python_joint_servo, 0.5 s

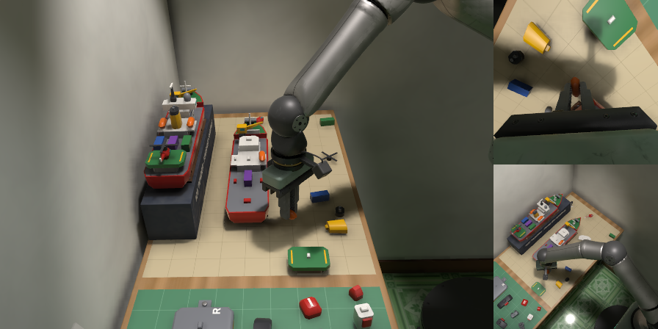R joints 7 54 29 84 -31 50 -106, 627 126 49, 0 1 -100, 67 74 1, 15. Torso joints 514. Camera 660 850 649, 6 -83 -55, -100 -3 -6
arm.servo_j([0.116, 0.947, 0.507, 1.467, -0.533, 0.864, -1.844])
arm.gripper.move(0.015)
torso.move(0.514)

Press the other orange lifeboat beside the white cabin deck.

arm.servo_j([0.174, 0.894, 0.487, 1.312, -0.432, 1.039, -1.759])
arm.gripper.move(0.010)
